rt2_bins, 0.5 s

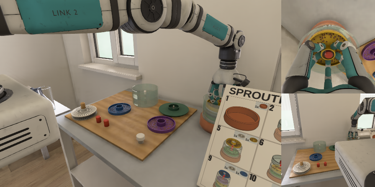R 787 -187 117, 1 1 -100, 0 100 1, 36, tips 0 -25 147, 23 -8 147, 15 21 146, -16 21 147, -25 -8 147. Base. Camera 81 -386 434, 67 64 -36, 67 -74 -6

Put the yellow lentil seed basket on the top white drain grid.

0 128 129 128 128 128 128 189 128 117 133 141 125 133 138 139 135 118 141 135 113 125 134 128 128 128
